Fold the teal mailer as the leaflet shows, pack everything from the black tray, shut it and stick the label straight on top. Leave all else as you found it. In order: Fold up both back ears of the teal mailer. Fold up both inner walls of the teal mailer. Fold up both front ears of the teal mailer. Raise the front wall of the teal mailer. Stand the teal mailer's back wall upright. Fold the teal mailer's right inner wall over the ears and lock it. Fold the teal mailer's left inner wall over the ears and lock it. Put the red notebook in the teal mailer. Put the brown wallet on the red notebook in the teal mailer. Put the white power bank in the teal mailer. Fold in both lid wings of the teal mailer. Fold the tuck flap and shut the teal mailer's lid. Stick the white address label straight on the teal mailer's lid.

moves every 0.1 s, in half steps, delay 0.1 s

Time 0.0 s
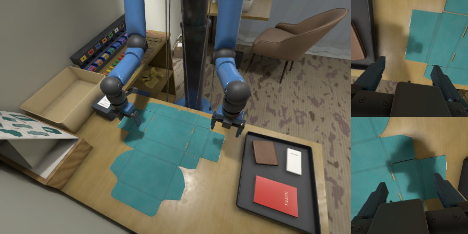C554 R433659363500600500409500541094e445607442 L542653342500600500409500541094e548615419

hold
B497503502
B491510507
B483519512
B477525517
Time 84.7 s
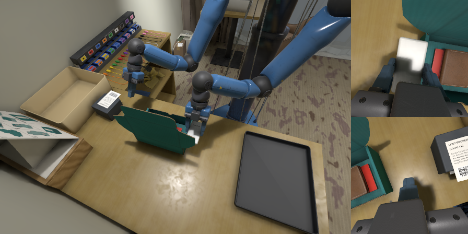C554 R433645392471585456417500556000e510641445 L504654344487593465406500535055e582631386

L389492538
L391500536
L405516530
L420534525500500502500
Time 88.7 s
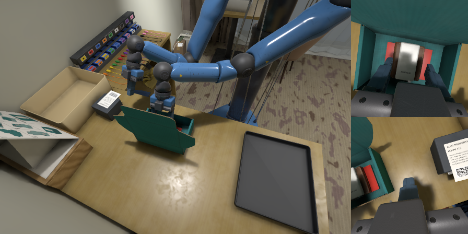C554 R433639391471585456417500556000e510635445 L474649354487593465406500534066e560603389

R502448502e496456498 L502448502e498456500
R500450500e498458498 L500452500e498456500
R500458500e500460500 L500458500e498456500
R500458500e500460500 L500460500e498456500
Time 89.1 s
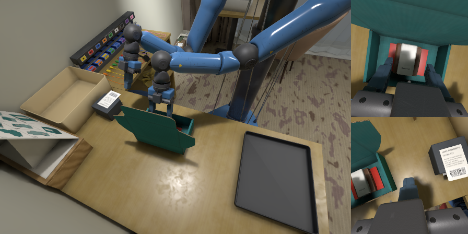C554 R433628392471585456417500556000e509625445 L474638354487593465406500535066e560594389

R500458500e500460500 L500458500e498458500
R500462500e502462502 L502460500e500460500
R500460500e502460502 L502460500e500460500
R502458500e502460502 L500460500e500458500
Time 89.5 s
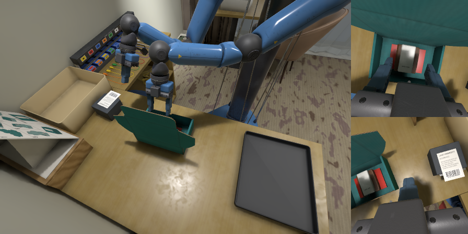C554 R433619392471585456417500556000e509616445 L474629354487593465406500535066e560585388

R502466500e504462504 L500466500e500458500
R500480500e506472503 L500480502e500468500
hold
hold
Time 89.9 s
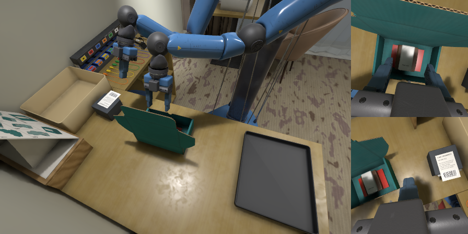C554 R433615392471585456417500556000e510610445 L474624354487593465406500534066e560578389

hold
hold
hold
L502498500 B500499500
B500493500
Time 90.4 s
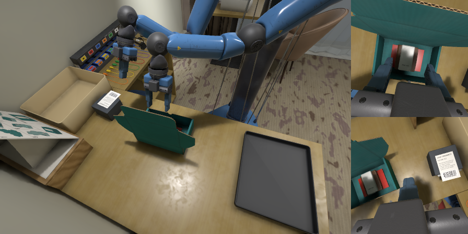C554 R433615392471585456417500556000e510610445 L474624354487593465406500534066e560579389

B500483501
B501474501
B501466501
B501459502
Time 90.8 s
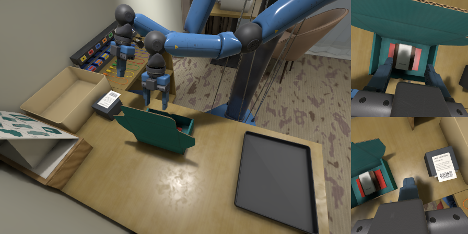C554 R425614396470585456417499555000e501610451 L466624359487593465406499534066e551579394

B501454502
B501451502
B501451502
B502453503
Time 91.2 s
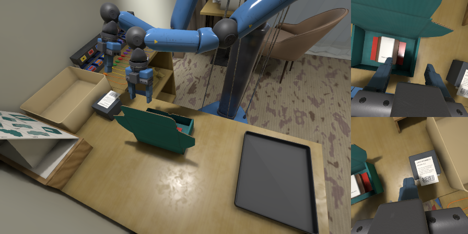C554 R407615407471585456416500555000e483610462 L448624370487593464406500534066e534579405

B502456502
B501460502
B500466501
B501474501
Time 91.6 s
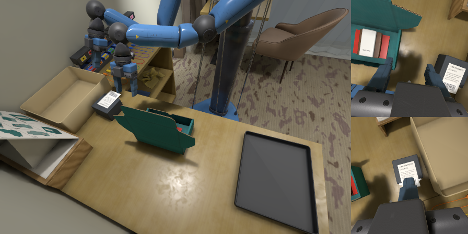C554 R391615416472585456416500554000e468610471 L433624379488593464406500533066e519579415

B501484501
B500493501
hold
hold
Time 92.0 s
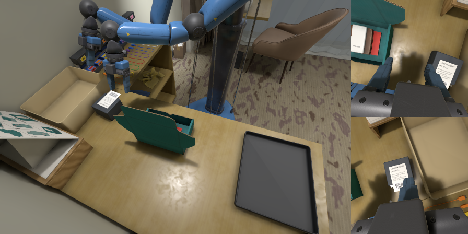C554 R387615418472585456416500554000e464610473 L429624381488593464406500533066e515579417

hold
hold
hold
hold
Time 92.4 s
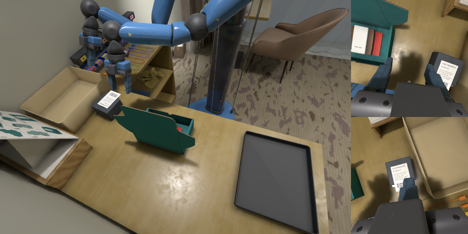C554 R388614418471585456416500554000e464610473 L430624381487593464406500533066e515579417

hold
hold
hold
R505500493500494500540 L519502490498506502474
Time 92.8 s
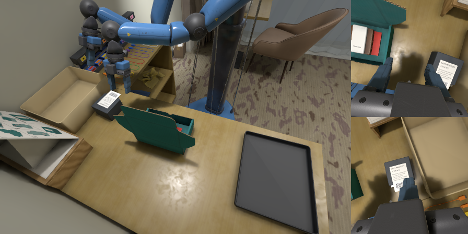C554 R388615418471585456416500554000e464610473 L429624381487593464406500533066e515579417

R509502487500488500500 L536508480496514504500
R518504476500478500500 L561514465495522509500
R524506465502470502500 L582514455495528511500
R537508448502458502500 L599516449493534511500
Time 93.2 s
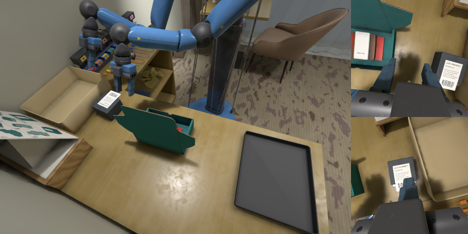C554 R391616414477585453410500543008e463610471 L439626375478591464411496545041e530595415

R551510428502442502500 L611514446491538513500
R561514411502432502500 L615512446491538513500
R568514402502430502500 L615512448491540513500
R572514398502428502500 L617510447491540513500
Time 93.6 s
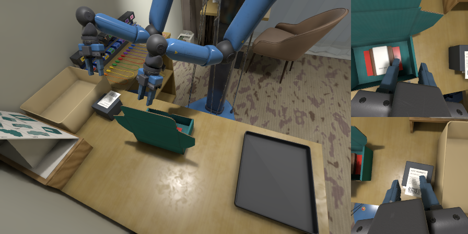C554 R402618397498586449400498499040e461606464 L464629364460586468428492569040e557611414

R572514398502428502500 L617508447491540513500
R568514404502428502500 L615506448489542513500
R565514413502428502500 L615506446490544515500
R558514425502430502500 L613504444490546515500
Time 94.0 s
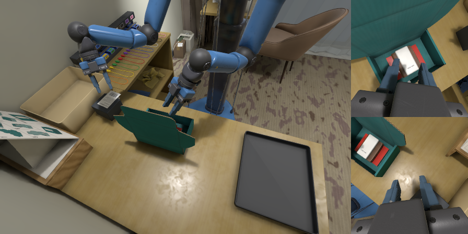C554 R418622375524587457416497446040e457598449 L490631352442578478454491588040e577617417

R550516436502430502500 L610504440488550517500
R531512436502444502500 L597506433488556517500
R513508430502466502500 L582506423486562520500
R502504441500482500500 L551506416488556519500
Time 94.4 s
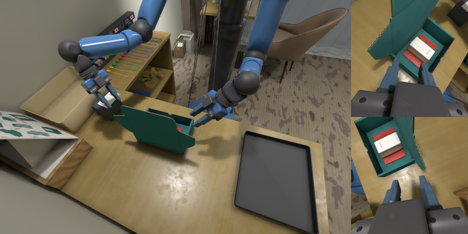C554 R427625357540588475451498413040e453583433 L515632336425566502500497600040e582615407

R496502462500494500500 L511504416490542515500
R496500480 L487502433493524507500
L481498456
L486498479
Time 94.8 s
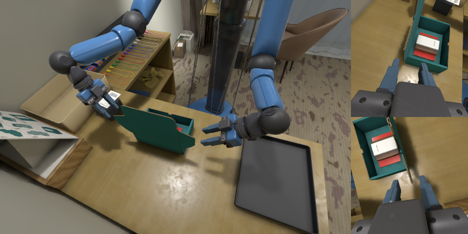C554 R427625351541588477454498411040e452576429 L515633320422561516521502598040e579608389

L493498495
L498500500500500500500
R500500500 L500500500
hold
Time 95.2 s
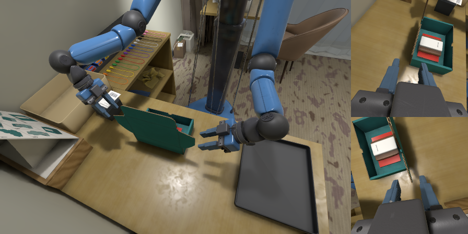C554 R427625352541588476453498412040e452576429 L514633320422561515521502598040e578607387

R500506498 L496502502
R502512500500500500496 L491506507500498500496
R508522499500498500500 L481514512500500500500
R516532496500494500491 L471522515500504500491
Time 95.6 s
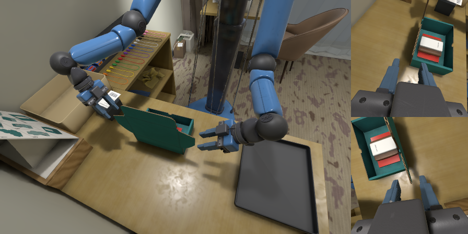C554 R427627352541588477453498412040e452576429 L512634320422561515520502598040e578608389

R519540494500492500500 L465528514500506500500
R521542492500492500491 L463530512500508500500
R517534492500494502500 L469524511
R512522495500496502470 L481516508500504500469
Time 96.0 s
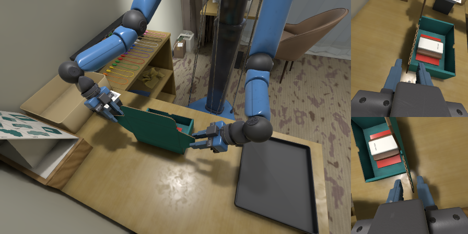C554 R432637350542588479459498409030e453575427 L504641324423561519525502597031e575607388

R506510499 L492508505
L498500502
hold
hold
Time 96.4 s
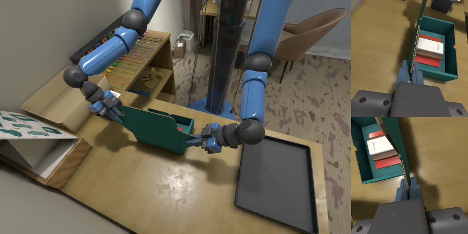C554 R432638350542588480460498408007e453574426 L503642324423561520527502596006e574607388

R500500500500504500500 L500498500498496500500
R502500502498510500500 L500498502498490500500
R503500506498520500500 L503500506500480500500
R505500510500532498500 L503500510500470500500
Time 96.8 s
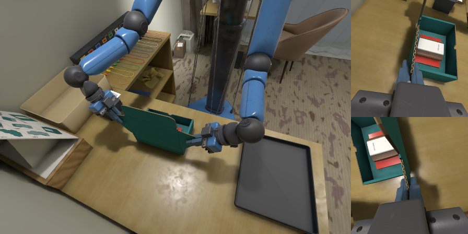C554 R432638350541588477455498411006e455580429 L503642324422561516522502598006e575609392

R505502512498542498500 L501502512500460500500
R507502513498548498500 L501502514500452502500
R507502513498552498500 L502504516498450502500
R507504511500552498500 L502504516498450500500
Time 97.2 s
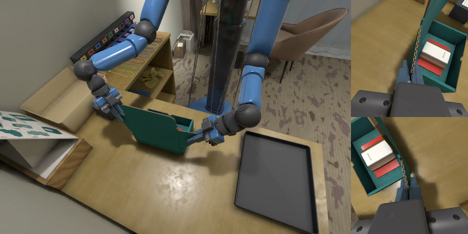C554 R434638353532588464429497429006e463595440 L503642327421560491490502599006e580616408

R509504511500552498500 L500504516500450502500
R509504513498552498500 L498506516498450502500
R511504513496552498500 L498506516496448502500
R513506513494550501500 L498508518492450505500
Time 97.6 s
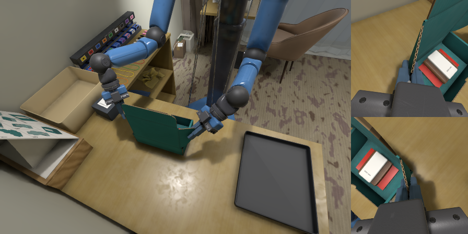C554 R437639355517586453408497461007e472605449 L503642331429559461454502589007e585618424

R513506513492550499500 L496508519492452505500
R513506513490548499500 L496508519492452505500
R515506510490548499500 L494510517493452507500
R515508508490548497500 L492510517493454509500
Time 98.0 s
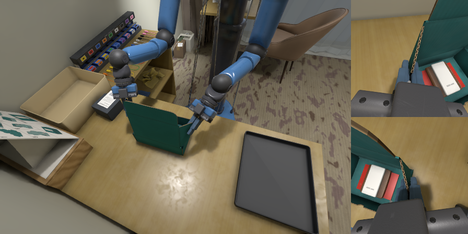C554 R441639358498582443400495497007e482612459 L501643335445552435425504566007e589619431

R515508506489548495500 L492510515493452509500
R517508504489548495500 L489510513493452509500
R517508504485546496500 L491510513491456511500
R515512508480538498500 L493514513485464514500
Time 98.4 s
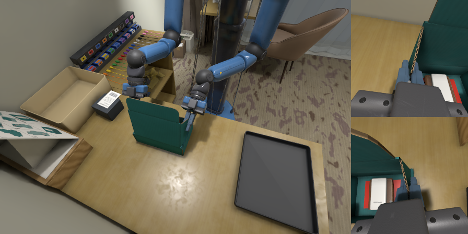C554 R445641359478577440405499533007e489615467 L499644339468544416407500536007e586619429

R514518515472524503500 L500518516475476515500
R510526521463506510500 L506526517463492514500
R509530525459496514500 L510528519459502510500
R509530523462492518500 L510530517461506508500
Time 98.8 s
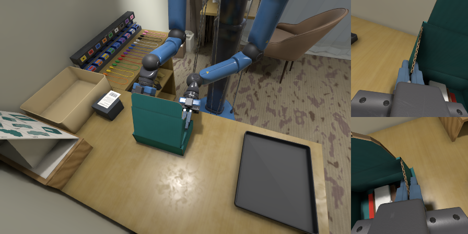C554 R448645363467559426410504544007e496619483 L499648343474519405403495525007e586619430

R506526517469492515500 L505524512467506508500
R503520512479494512500 L503518508478504504500
R501512506489498507500 L500510504490502501500
R500506504
